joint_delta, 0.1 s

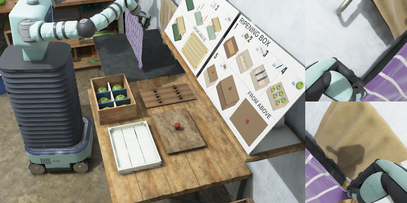R joints 99 39 -66 69 95 -85 64, 650 -60 305, 0 0 -100, 97 24 0, 0, tips 12 30 104, 17 35 103, 4 35 104. L joints 58 71 -21 102 98 -115 84, 546 356 305, 0 0 -100, -97 -24 0, 0, tips 13 -27 103, 18 -37 104, 4 -36 104. Torso joints 249. Base. Camera 622 -1765 1149, 3 78 -63, 100 -4 0

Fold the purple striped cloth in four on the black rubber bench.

R481487495486473525493500t507535478i496478484m501490493 L471484503495452535481500t506464479i495524483m501512492
